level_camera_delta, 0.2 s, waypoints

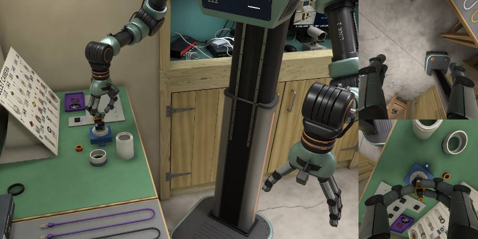R -259 675 1102, -2 100 -2, -59 -3 -81, 14, tips 0 -16 129, 12 12 129, -12 18 131. L 271 538 544, 0 100 0, -82 0 58, 126, tips 0 75 145, 12 -74 147, -12 -74 147. Base. Camera 1627, 1 53 85, 100 -3 0

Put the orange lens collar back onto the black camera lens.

R500500500500500500501i500504501m500498500 L500500500 B500500500
